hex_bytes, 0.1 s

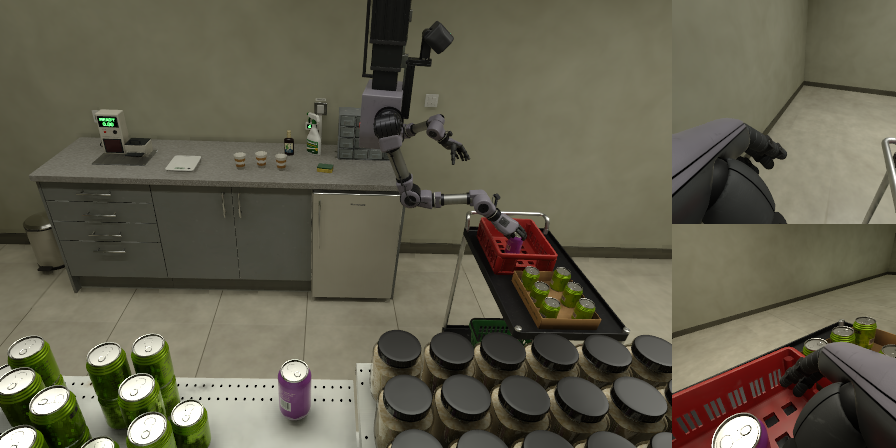R 843 1048 1702, 49 76 42, 65 0 -76, 92, tips 15 -7 124, 25 100 125, 5 100 125, -11 40 66, -27 38 59. L 702 924 2214, 34 83 -44, -78 -1 -62, 96, tips 15 12 123, 26 -105 124, 5 -106 125, -16 -106 122, -40 -102 103. Base. Camera 2060, 2 52 85, 100 -4 0

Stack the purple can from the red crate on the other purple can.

8038028A98008008000AB800800800800800800800800800800800800800800800800800800800800800000800800800800800800800800800800800800800800800800800800
